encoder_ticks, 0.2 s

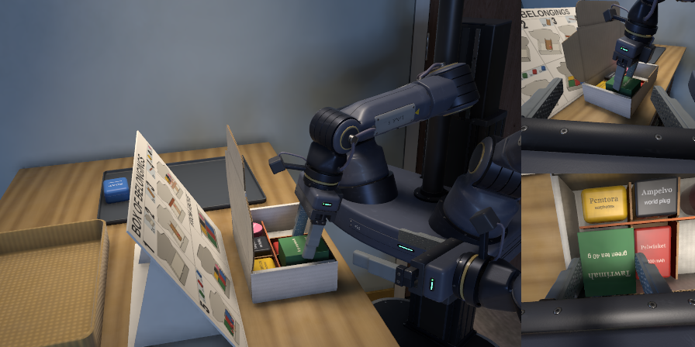R joints -81 82 -90 90 -124 -73 25, 472 19 82, 22 -14 -97, -53 -85 0, 66. L joints 34 40 13 79 51 93 49, 509 221 172, 3 -100 -7, -99 -2 -13, 110. Torso joints 388. Base. Camera 1075 589 586, -61 -69 -40, -74 67 -4
1129,2984,1024,3068,639,1215,2329,66,2434,2507,2192,2943,2630,3110,2608,110,388,0,0,2048

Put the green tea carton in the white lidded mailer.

1131,3000,1043,3086,658,1242,2322,64,2434,2507,2192,2943,2630,3110,2608,110,388,0,0,2048
